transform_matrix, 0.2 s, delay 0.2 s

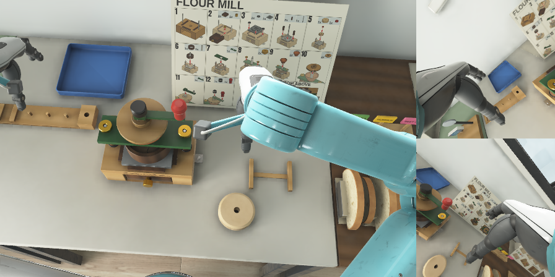R 414 -184 366, 0 0 -100, 100 0 0, 96, tips 15 -12 123, 21 106 124, 4 106 125. L 509 250 282, 0 0 -100, -100 0 0, 96, tips 15 12 123, 21 -106 124, 4 -106 125. Base. Camera 111 -128 918, 42 1 -91, 6 -100 2
right matrix: 0.000 1.000 0.000 0.414 1.000 0.000 0.000 -0.184 0.000 0.000 -1.000 0.366; gripper: 0.096; thumb: 0.015 -0.012 0.123; index: 0.021 0.106 0.124; middle: 0.004 0.106 0.125
left matrix: 0.000 -1.000 0.000 0.509 -1.000 0.000 0.000 0.250 0.000 0.000 -1.000 0.282; gripper: 0.096; thumb: 0.015 0.012 0.123; index: 0.021 -0.106 0.124; middle: 0.004 -0.106 0.125
base: 0.000 0.000 0.000

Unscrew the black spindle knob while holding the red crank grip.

right matrix: -0.052 0.998 0.027 0.427 0.974 0.045 0.221 -0.168 0.220 0.038 -0.975 0.349
left matrix: -0.257 -0.966 0.000 0.505 -0.966 0.257 0.002 0.226 -0.002 0.001 -1.000 0.284
